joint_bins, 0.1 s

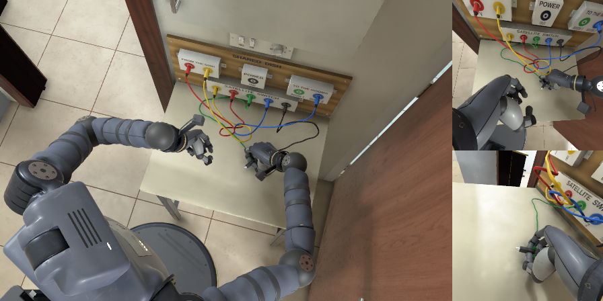R joints 58 26 -79 64 104 -55 -42, 542 -55 11, -29 10 -95, 35 94 -1, 0, tips 16 39 103, 19 58 108, 7 45 63, -10 42 56, -22 41 51. L joints 36 25 -44 129 38 -103 125, 436 21 199, 2 -73 -68, -64 -53 56, 10, tips 17 -29 107, 17 -65 108, 6 -43 74, -10 -41 66, -22 -39 60. Torso joints 701. Base. Camera 181 -246 1368, 24 20 -95, 64 -77 0

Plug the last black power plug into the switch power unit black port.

129 133 127 135 126 130 145 2 128 128 128 128 128 128 128 128 128 128 128 128 128 128 128 128 128 125 128 126 130 125 28 128 128 128 128 128 128 128 128 128 128 128 128 128 128 128 128 128 128 128
